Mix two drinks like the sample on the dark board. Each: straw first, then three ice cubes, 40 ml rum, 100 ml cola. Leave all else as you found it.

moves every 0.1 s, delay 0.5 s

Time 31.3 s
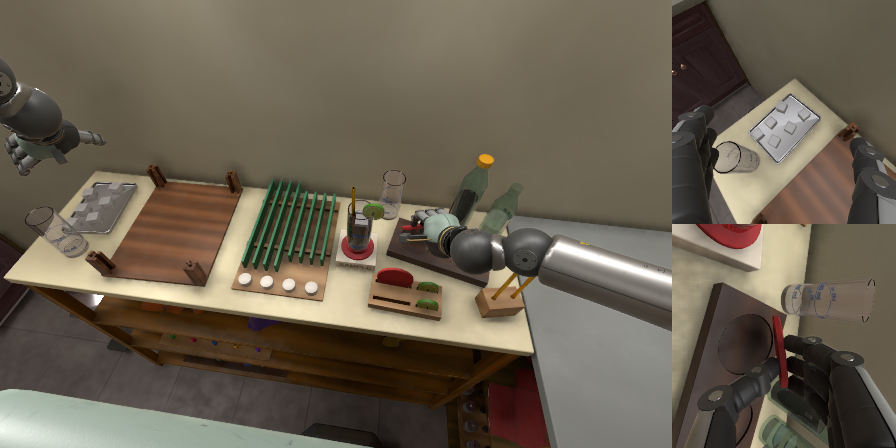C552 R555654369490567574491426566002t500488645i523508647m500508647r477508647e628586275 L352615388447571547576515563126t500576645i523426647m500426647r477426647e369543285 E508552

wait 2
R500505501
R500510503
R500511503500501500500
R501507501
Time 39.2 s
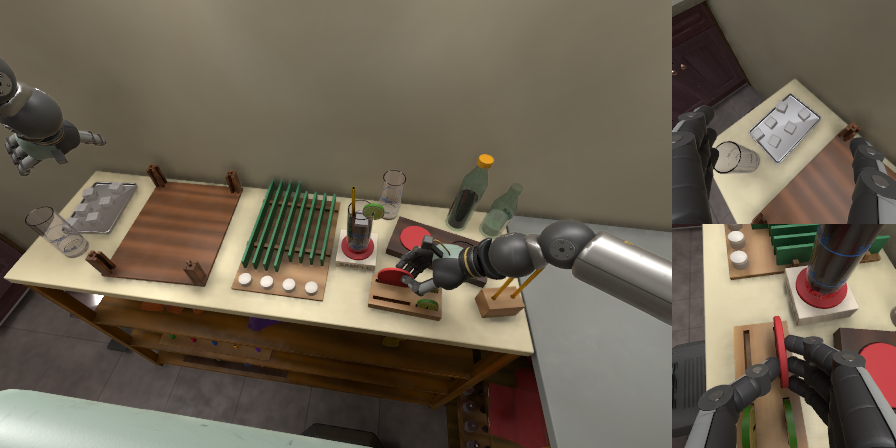C552 R543659341440576526528490595002t500489645i523509647m500509647r477509646e634584267 L352615388447571547576515563126t500576645i523426647m500426647r477426647e369543285 E508552

R518492546525469496500
R526496538525469495500
R533497526524470496500e492483519
R541501510524471496500
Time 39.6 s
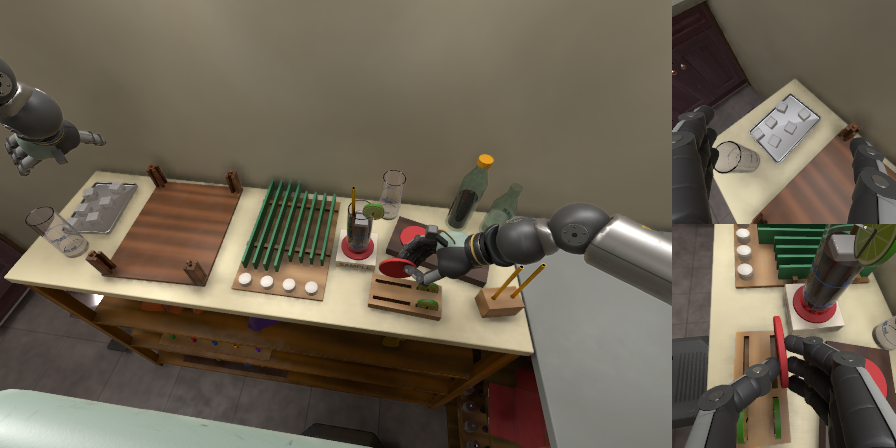C552 R544651346438574526514478597002t500489645i523509647m500509647r477509646e633581270 L352615388447571547576515563126t500576645i523426647m500426647r477426647e369543285 E508552

R552502498525470495500
R557506489523470495500
R558509487522472496500
R551511489519476497500
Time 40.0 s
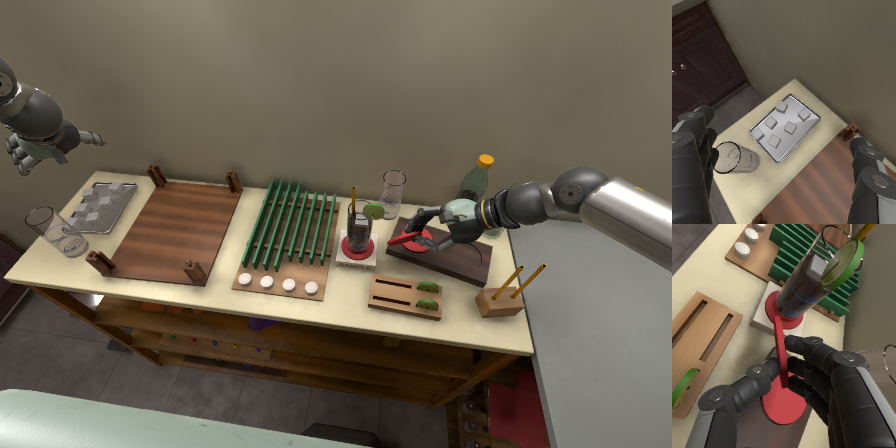C552 R552648363431569522471446579002t500489645i523509647m500509647r477509646e629577279 L352616388447571547576515563126t500576645i523426647m500426647r477426647e369543284 E508552

R539511496514482498500
R523507500509488498500
R509503500
hold
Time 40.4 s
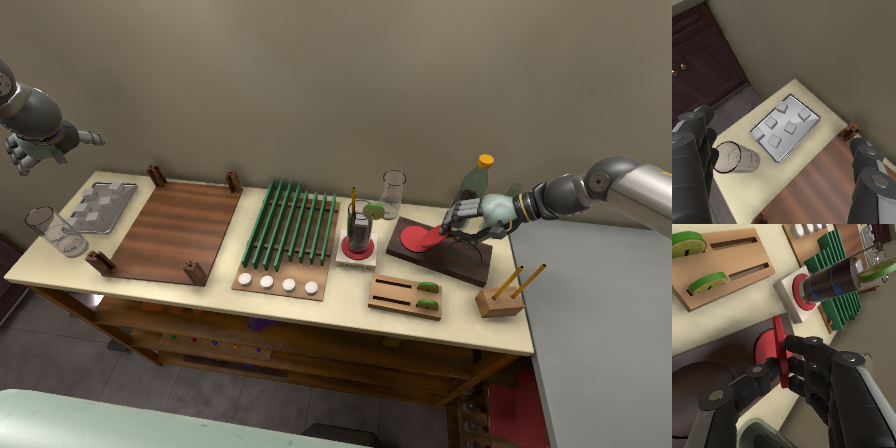C552 R573650362427567514441428537002t500489645i523509647m500509647r477509646e630570280 L352615388447571547576515563126t500576645i523426647m500426647r477426647e369543285 E508552

hold
hold
hold
R496504499
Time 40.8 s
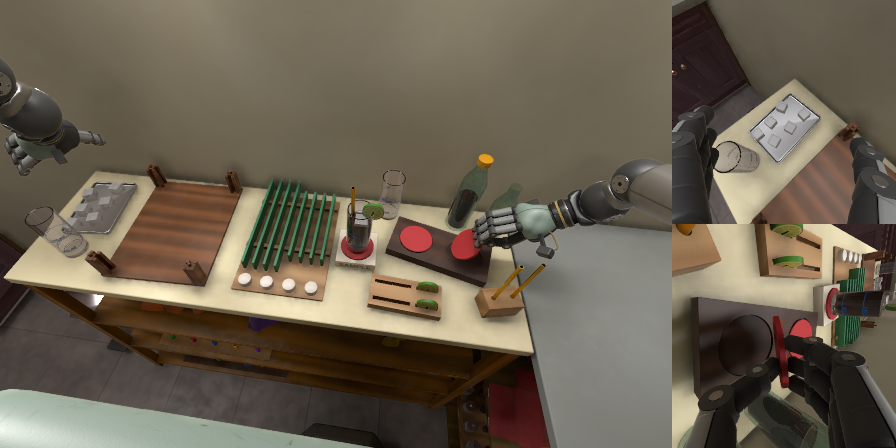C552 R588654361426566509434425509002t500489645i523509647m500509647r477509646e627568284 L352615388447571547576516563126t500576645i523426647m500426647r477426647e369543284 E508552

R492509499500500499500
R492510499
R496507499
R499504499
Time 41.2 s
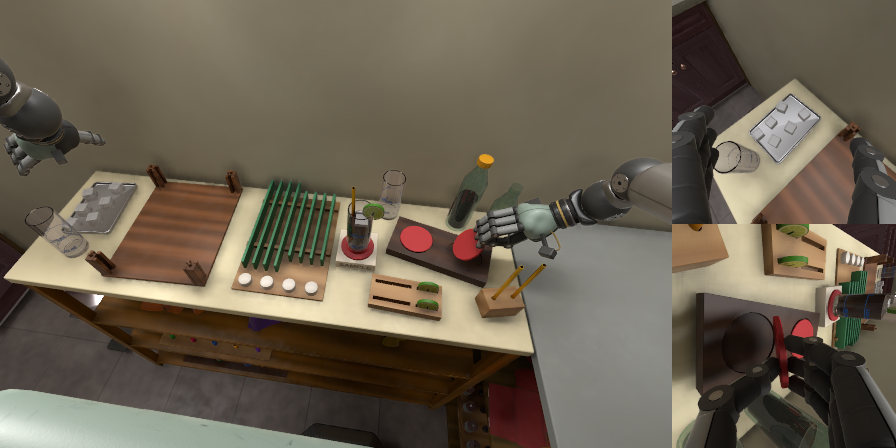C552 R588654361426567509434425509002t500489645i523509647m500509647r477509646e627568285 L352615388447571547576515563126t500576645i523426647m500426647r477426647e369543285 E508552

hold
hold
hold
Rt500506498i500497499m500497499r500497499
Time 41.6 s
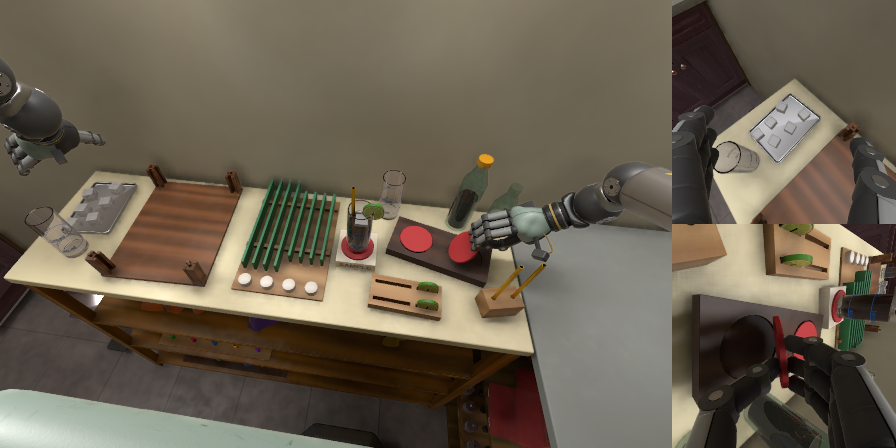C552 R585658361427567509433426509002t500489645i523509647m500509647r477509646e626570285 L352615388447571547576515563126t500576645i523426647m500426647r477426647e369543284 E508552

Rt500501500i500499500m500499500r500499500
Rt500499500i500501500m500501500r500501500
hold
Rt500499499i500501499m500501499r500501499
Ri500502500m500502500r500502500
Rt500496500i500504500m500504500r500504500
Rt500495500i500504500m500504500r500504500
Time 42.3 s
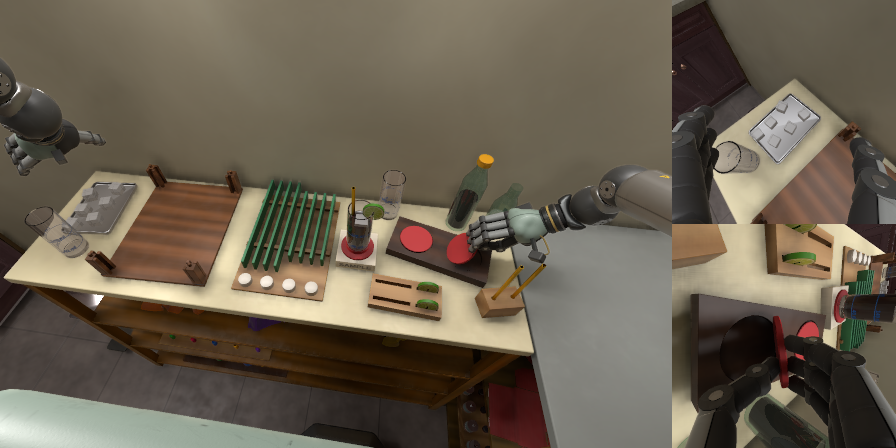C552 R585659361427567509433426509004t500488645i523509647m500509647r477509647e626571285 L352615388447571547576515563126t500576645i523426647m500426647r477426647e369543285 E508552

Rt500496500
Rt500498500
R501497498
R503494498t500501500
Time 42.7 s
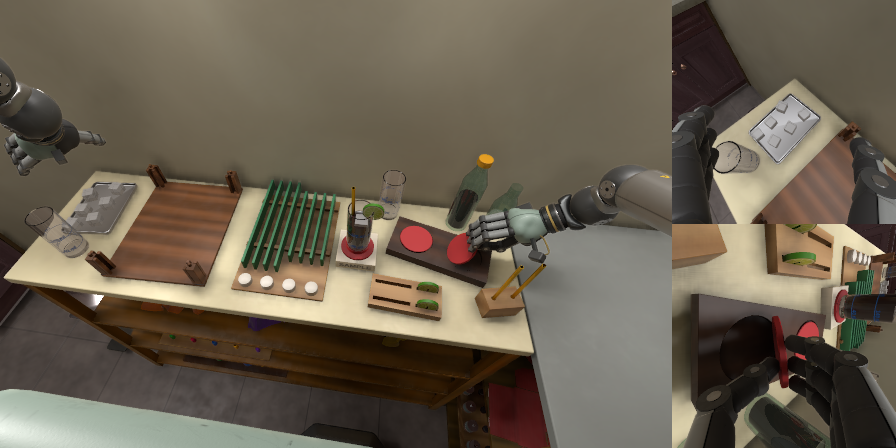C552 R585658361427567509433426509007t500487645i523511647m500511647r477511647e625571285 L352615388447571547576515563126t500576645i523426647m500426647r477426647e369543285 E508552

R506492498
R507491498
R510487498
R514483497
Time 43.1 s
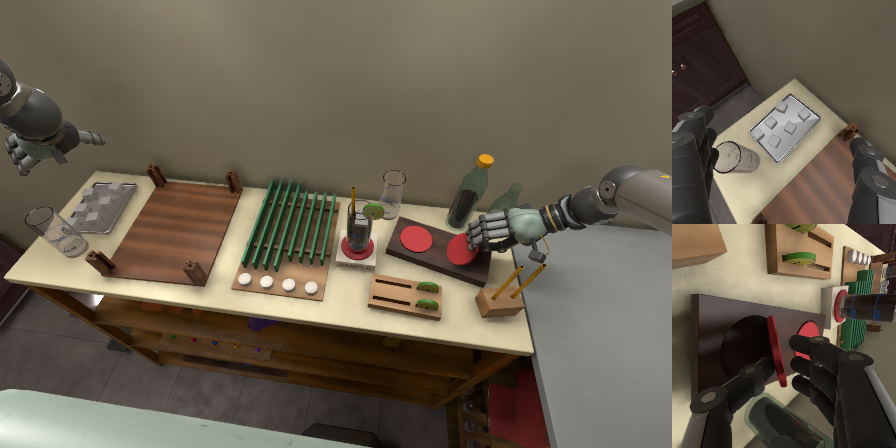C552 R585658361427567509433426509014t500482645i523514646m500514647r477514646e626571285 L352615388447571547576515563126t500576645i523426647m500426647r477426647e369543285 E508552

R512485496i500501500m500501500r500501500
hold
R501498498500500500500
hold
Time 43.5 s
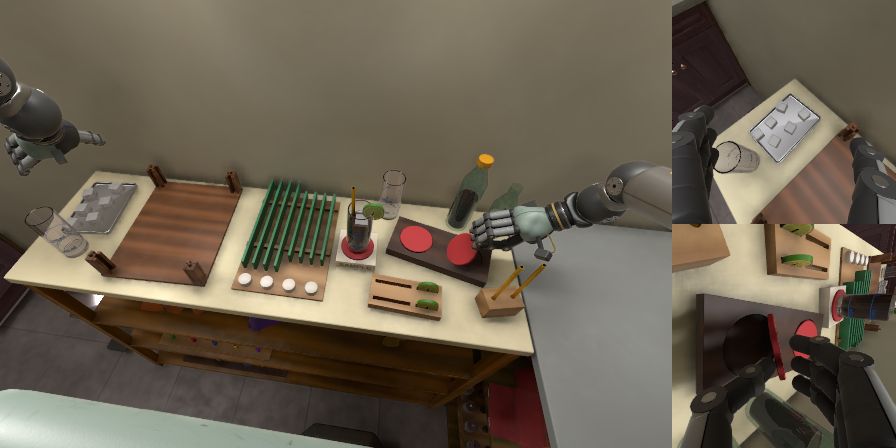C552 R588654361427567509433426509014t500483645i523514646m500514647r477514646e627568284 L352615388447571547576515563126t500576645i523426647m500426647r477426647e369543285 E508552

R500499499
hold
hold
R499499498
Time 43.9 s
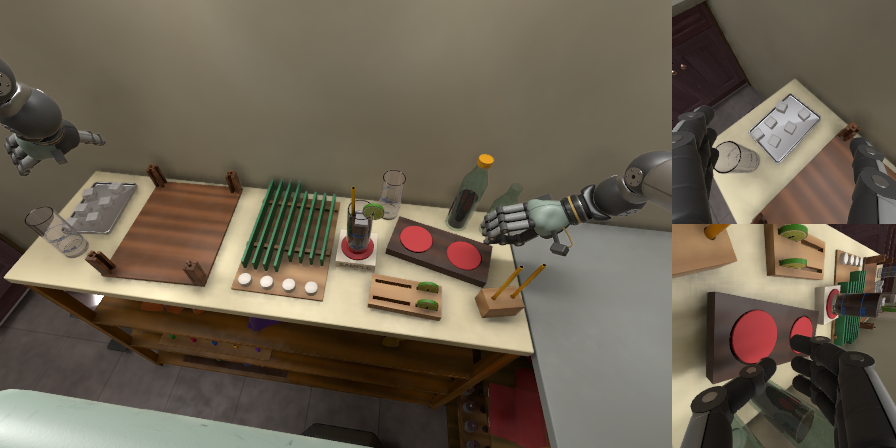C552 R591650360427567509433426509014t500483645i523515647m500515647r477515647e628566284 L352615388447571547576515563126t500576645i523426647m500426647r477426647e369543285 E508552

hold
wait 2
R493489505502500498500t500496500i500504500m500504500r500504500
R483478512504500495500t500493500i500507500m500507500r500507500
R471468521506501491500t500489500i500510500m500510500r500510500e501482503
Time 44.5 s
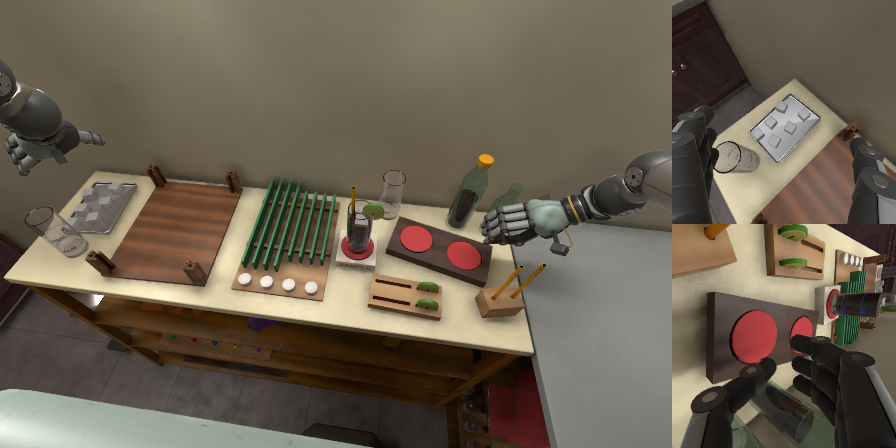C552 R591650360427567509433426509014t500483645i523515647m500515647r477515647e628566283 L352615388447571547576515563126t500576645i523426647m500426647r477426647e369543285 E508552

R462465527508501488500t500488500i500512500m500512500r500512500
R454466533511500486500t500487500i500512500m500512500r500512500
R449470537513500483500t500487500i500512500m500512500r500513500
R447476539514500481500t500487500i500512500m500512500r500512500
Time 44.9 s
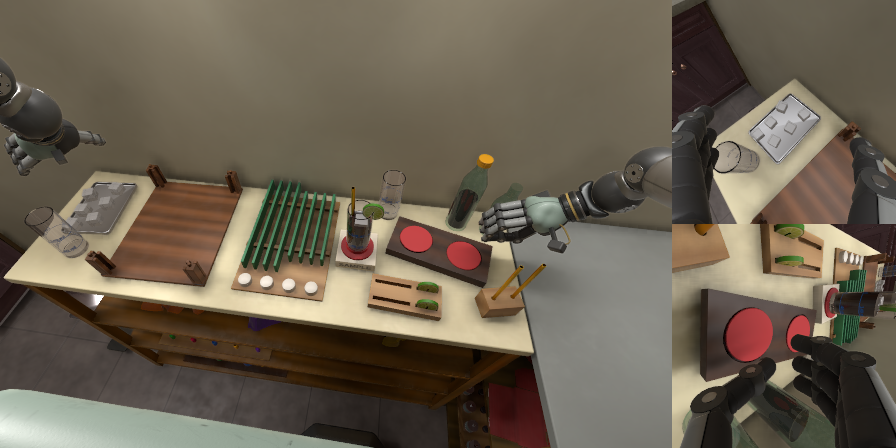C552 R586645364430571512429429506022t500480645i523519647m500519647r477519647e629564283 L352615388447571547576516563126t500576645i523426647m500426647r477426647e369543285 E508552

R446482540515500479500t500487500i500512500m500512500r500512500e462483535
R446491539517500477500t500487500i500513500m500513500r500512500e454483538
R448498537518501476500r500509500 Le502498502
R457508530517501477500
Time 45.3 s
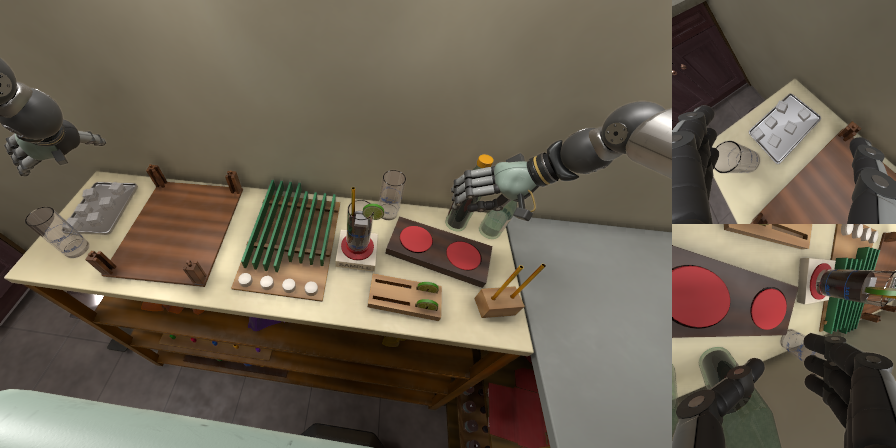C552 R569633377445580523417444498045t500468645i523531647m500531647r477531647e626556288 L352616388447571547576515563126t500576645i523426647m500426647r477426647e369543285 E508552

R469516521515501479500
R485517511510500486500 L502496499
R496519502506500493500
R502513499503500497500
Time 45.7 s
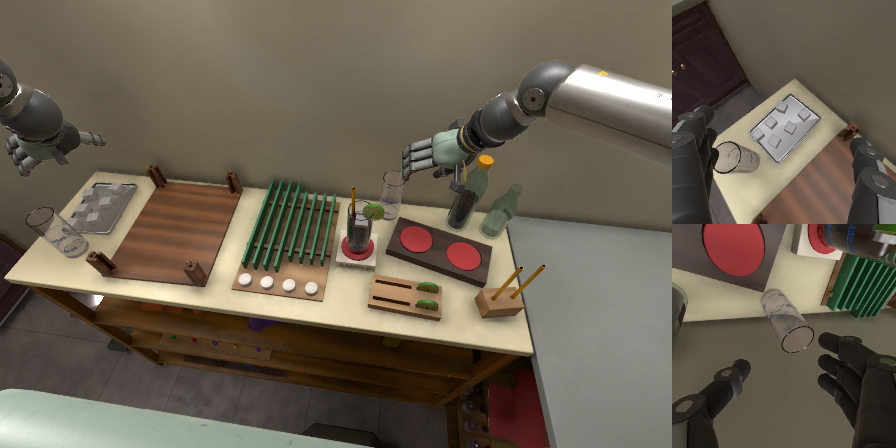C552 R547629395473586543404476488073t500455645i523545647m500545647r477544647e607550303 L352616388447571547576515563126t500576645i523426647m500426647r477426647e369543285 E508552

R503505498
hold
hold
R501508497
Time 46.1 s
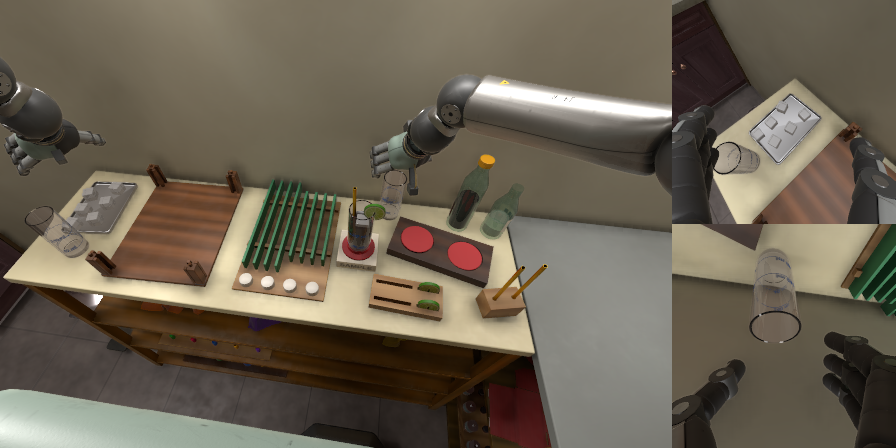C552 R538636401491582557401499486077t500452645i523547647m500547647r477547647e595552309 L352616387447571547576515563126t500576645i523426647m500426647r477426647e370543284 E508552

R503518496499500500500e496507502
R505524496
R503523498
R502521498
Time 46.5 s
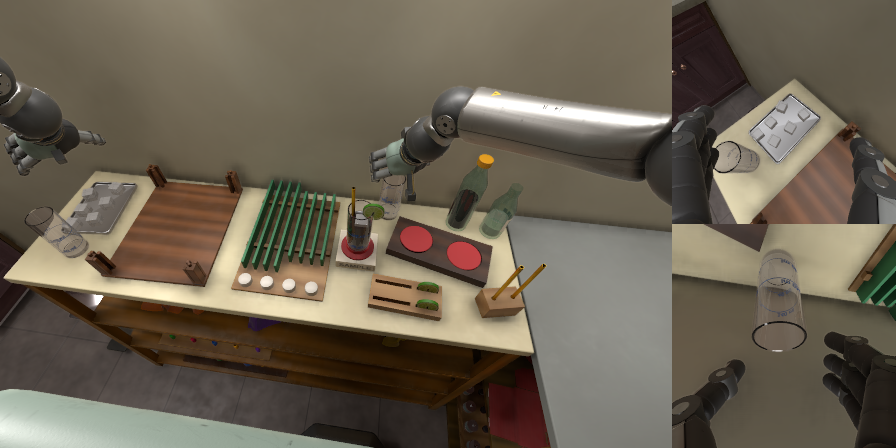C552 R538637401492582557401500486077t500452645i523547647m500547647r477547647e594553310 L352615388447571547576515563126t500576645i523426647m500426647r477426647e369543284 E508552

R500514498
R501507498
hold
hold
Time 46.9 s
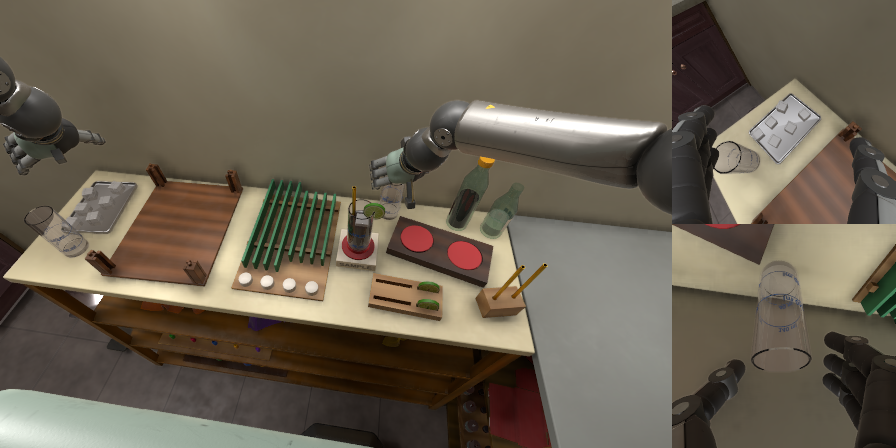C552 R539646400492582556401500487077t500452645i523547647m500547647r477547647e593557310 L352615388447571547576515563126t500576645i523426647m500426647r477426647e369543284 E508552

hold
hold
hold
hold
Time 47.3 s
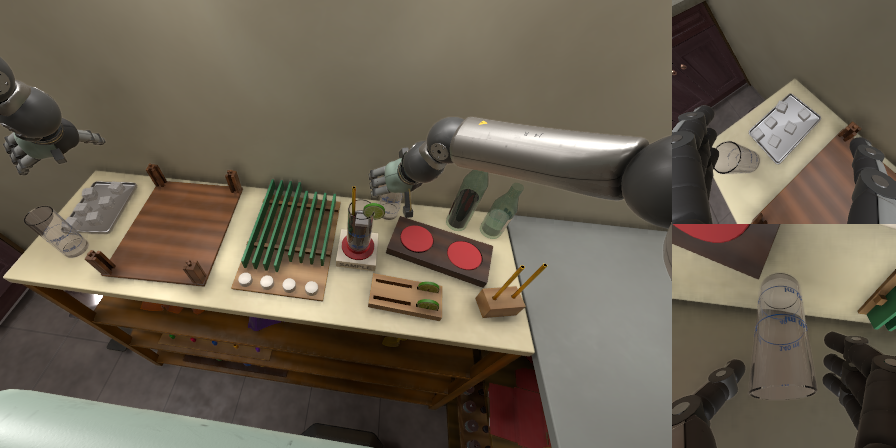C552 R539650400492582557401500486077t500452645i523547647m500547647r477547647e593559310 L352615387447571547576515563126t500576645i523426647m500426647r477426647e369543284 E508552

R501499499
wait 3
Rt500504500i500497500m500497500r500497500
Rt500507500i500493500m500493500r500493500
Rt500511500i500490500m500490500r500490500
Rt500511500i500488500m500488500r500488500
Rt500511500i500488500m500488500r500488500
Rt500501500i500499500m500499500r500499500
Rt500504500i500500499m500499500r500500499
Rt500508498i500499499m500496499r500499499
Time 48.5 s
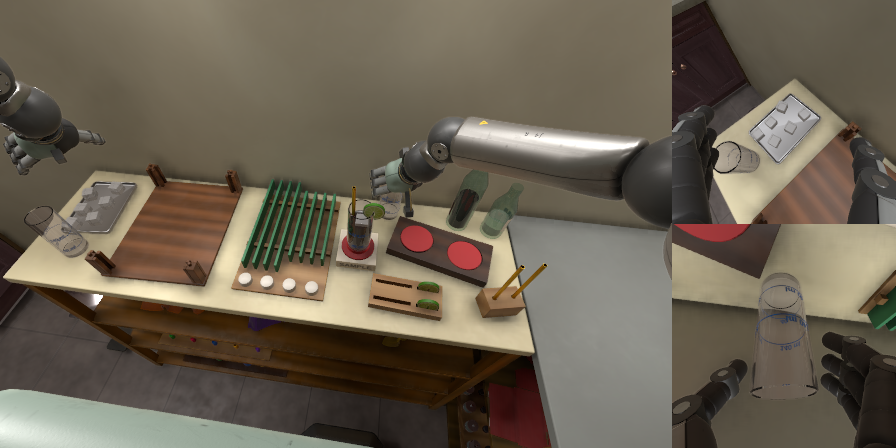C552 R539650400492582557401500486067t500457645i523542647m500542647r477541647e593559310 L352615388447571547576515563126t500576645i523426647m500426647r477426647e369543284 E508552

Rt500513497i500495499m500493499r500495499
hold
R501494498t500513497i500493499m500488498r500494499
R501485498t500512498
R504477497500502500500
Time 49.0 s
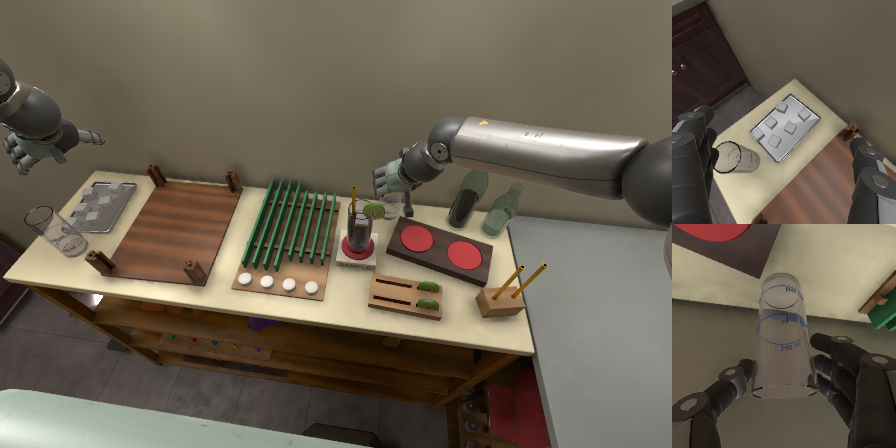C552 R539650400492582557401500486056t500463645i523535646m500536647r477534646e592559310 L352615388447571547576515563126t500576645i523426647m500426647r477426647e369543284 E508552

R509476492500504500500r500495500
R517479483500505500500
R527481473500507500500e527486488 Le502500505
R537482465500508500500e535487483
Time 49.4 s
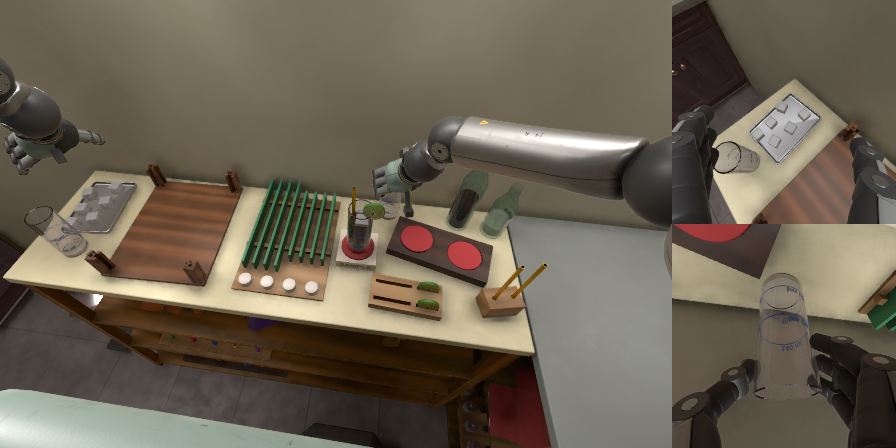C552 R539649400492582556401500486053t500466644i523532646m500536647r477532646e593558309 L352615387447571547576515563126t500576645i523426647m500426647r477426647e369543284 E508552

R542484460500508500500e538488476
R545487457500508500500e540492473
R545489457500509500500e537493470
R545492457500509500500e535494469
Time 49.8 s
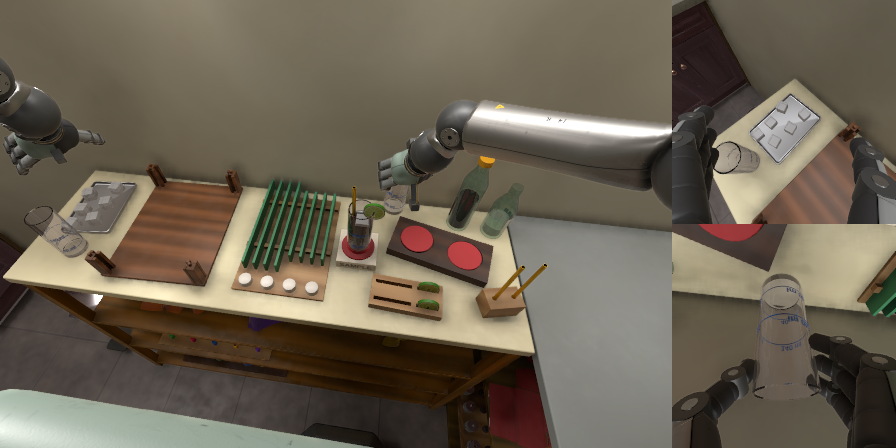C552 R545640396496582557400500492053t500465645i523532646m500536647r477531646e602553306 L352615387447571547576515563126t500576645i523426647m500426647r477426647e370543284 E508552

R543496459500508500500e532496468
R538500463500508500500
R530505471499508500500
R519509481499506500500
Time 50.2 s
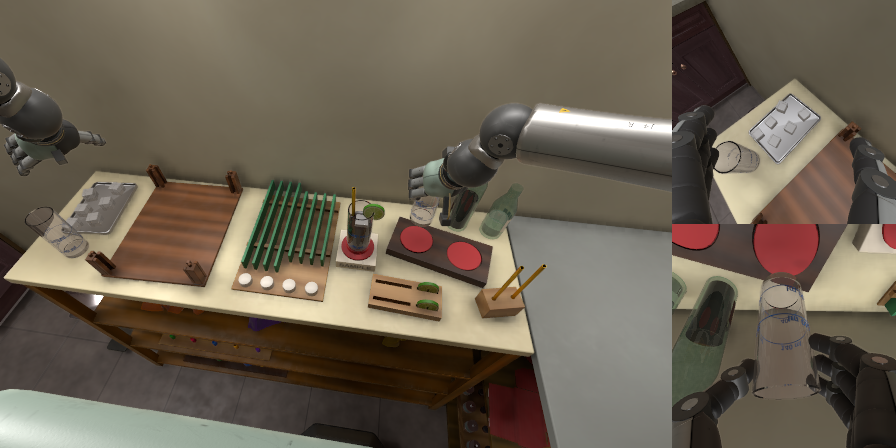C552 R562634379503582557400500505053t500465645i523532646m500536647r477531646e619549294 L352615387447571547576515563126t500576645i523426647m500426647r477426647e369544284 E508552

R509512491500503500500
R502510497
R501505499500501500500
hold
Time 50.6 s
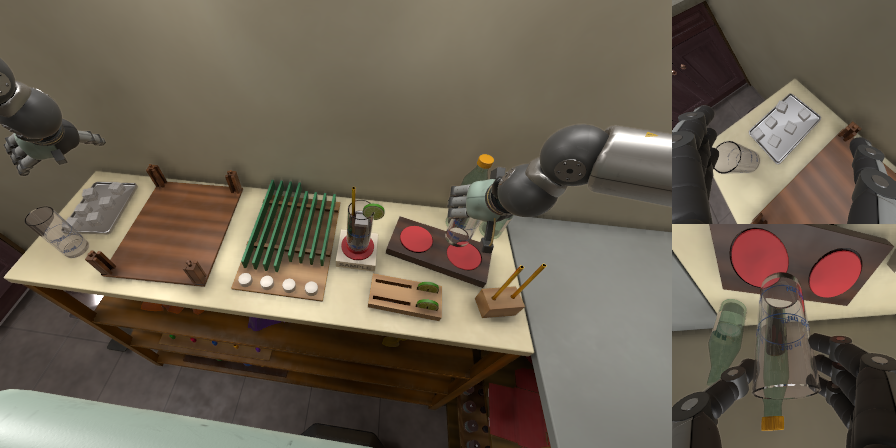C552 R579633363510582557401500517053t500465645i523532646m500536647r477531646e631548282 L352615388447571547576515563126t500576645i523426647m500426647r477426647e369543285 E508552

R500498498
hold
hold
R500505499
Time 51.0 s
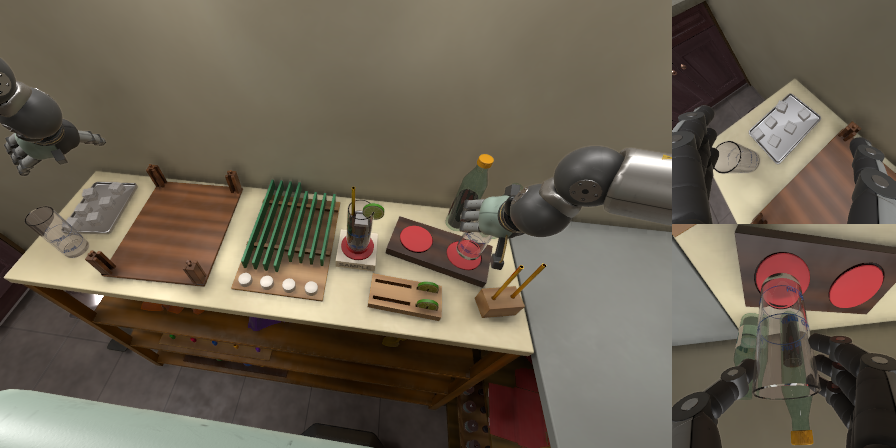C552 R583638360512582556402500521053t500465645i523532646m500536647r477531646e632550280 L352615388447571547576515563126t500576645i523426647m500426647r477426647e369543285 E508552

R499511499
R499511499
R501507499
R501503498
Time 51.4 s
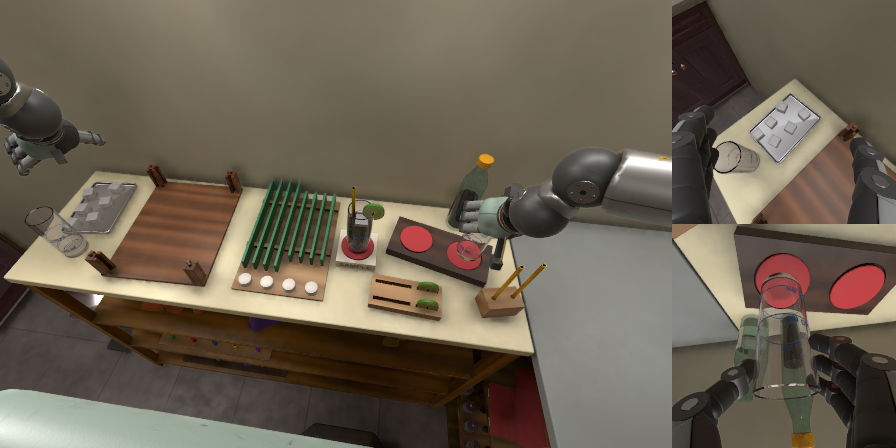C552 R583638360512582556402500522053t500465645i523532646m500536647r477531646e632550281 L352615388447571547576515563126t500576645i523426647m500426647r477426647e369543285 E508552

hold
hold
hold
hold
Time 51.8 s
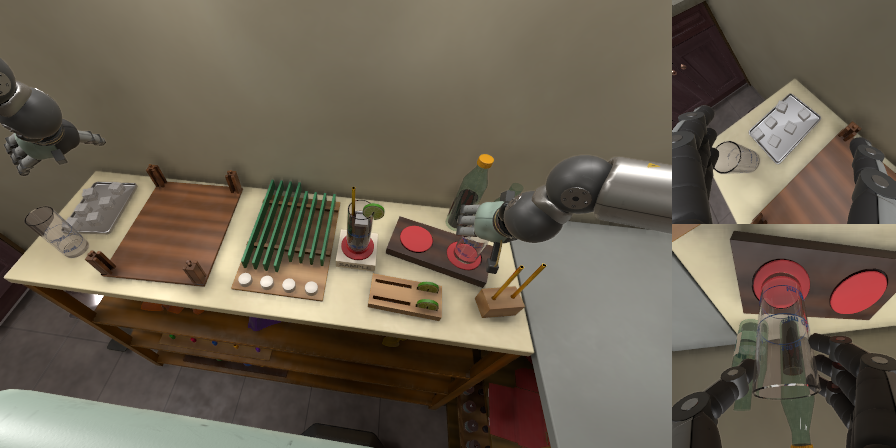C552 R583642360512582556402500522053t500465645i523532646m500536647r477531646e632553281 L352615388447571547576515563126t500576645i523426647m500426647r477426647e369543284 E508552

R501499499
R501500499t500506499i500497500m500494499r500498499 Lt500496500i500504500m500504500r500504500
Rt500501500i500499500m500499500r500499500 Lt500493500i500507500m500507500r500507500
Rt500499500i500501500m500501500r500501500 Lt500490500i500510500m500510500r500510500
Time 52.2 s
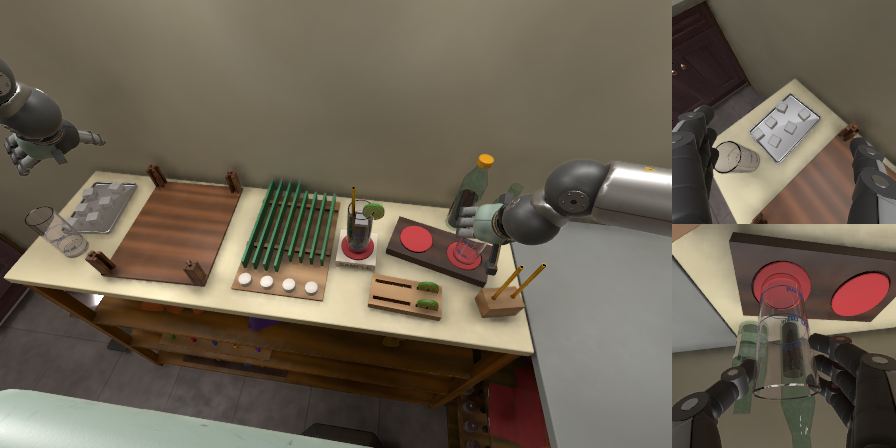C552 R583643360512582556402500522053t500465645i523532646m500536647r477531646e632553281 L352615388447571547576515563126t500576645i523426647m500426647r477426647e369543285 E508552

Ri500501500m500501500 Lt500489500i500510500m500510500r500510500
Rt500499500i500502500m500501500r500502500 Lt500490500i500511500m500511500r500511500
Rt500499500i500502500m500501500 Lt500492500i500511500m500511500r500511500
Rt500495500i500506500m500505500r500506500 Lt500494500i500511500m500511500r500511500
Rt500490500i500509500m500508500r500511500 Lt500495500i500511500m500511500r500511500
Rt500489500i500512500m500511500r500513500 Lt500494500i500504500m500504500r500504500
Rm500508500 Lt500493499i500504500m500504500r500504500
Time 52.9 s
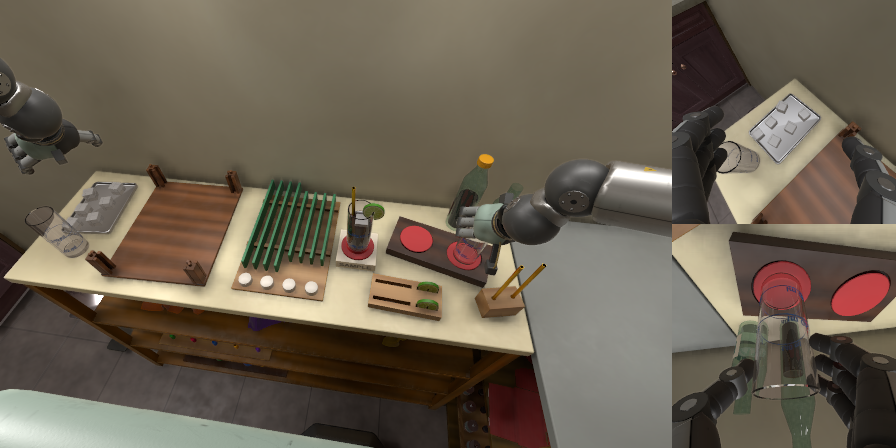C552 R583643360512582556402500522056t500463645i523533646m500537647r477532646e632553281 L352615388447571547576515563109t500565645i523438647m500438647r477438647e369543285 E508552

Rm500504500r500506500 Lt500492499
Rm500500499 Lt500494500i500506500m500506500r500506500
Ri500501501m500499500 Lt500502500i500501500m500501500r500501500
Lt500499500
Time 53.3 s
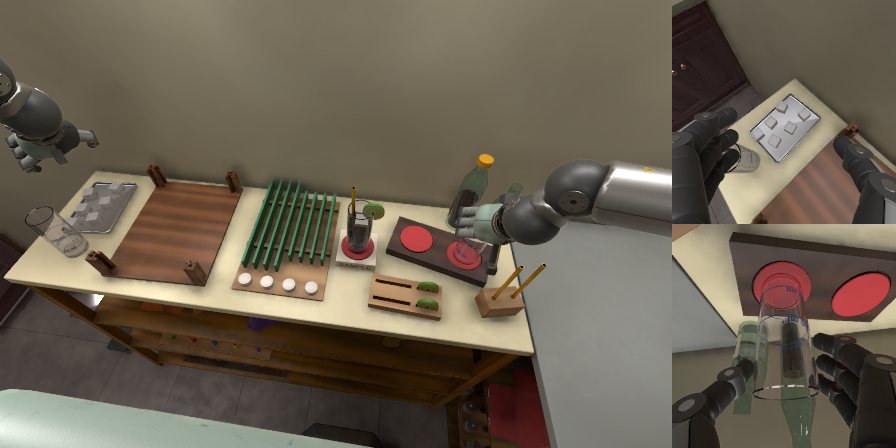C552 R583643360512582556402500522067t500458645i523539646m500542647r477539647e632553281 L352615388447571547576515563090t500558646i523450647m500450647r477450647e369543285 E508552

Lt500497500i500501500m500501500r500501500
Lt500483499i500507499m500507499r500507499
R501493499 L497501495501498500500t500498500i500499500m500499500r500499500
R501483499 L490506489502493500500i500498500m500498500r500498500
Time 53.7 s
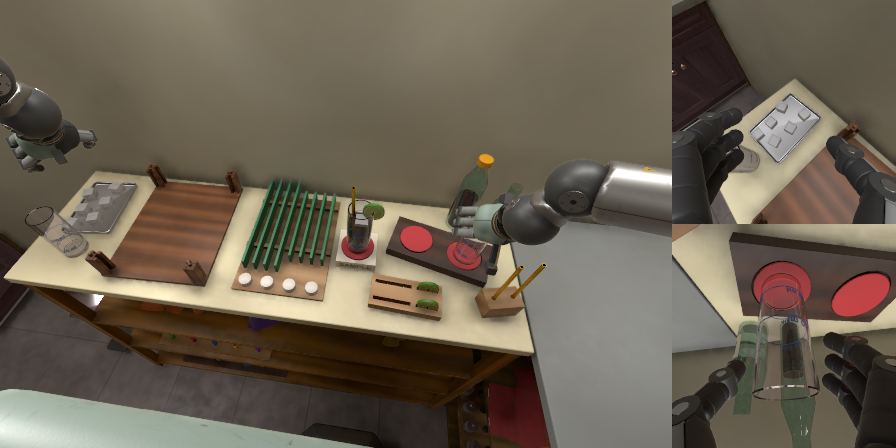C552 R583643360512582556402500522078t500452645i523547647m500547647r477546647e632553281 L352615388447571547576515563080t500552645i523454647m500454647r477454647e369543285 E508552

R501473499e501486500 L481512480503485500500
R502466499499498500500e501481497 L471515471505477499500t500503500e500509503
R507467499498496501500e506482490 L466518468507471499500
R518470499497494501500 L465521467507467499500
R532473498495492500500 L473524474507469500500
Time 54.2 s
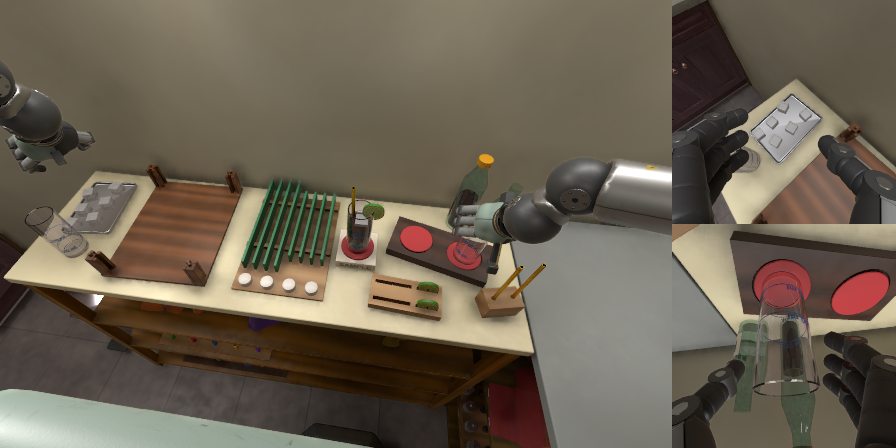C552 R583640360512582556402500522078t500452645i523547647m500547647r477547647e632552281 L350617386445570545573515566073t500545645i523455647m500455647r477455647e368544284 E508552

R548478498494489500500 L483529482506474500500
R557482498494488501500 L491529489504482500500
R563484497494488501500 L497526494502490500500
R561486496495489500500 L500518497501496500500
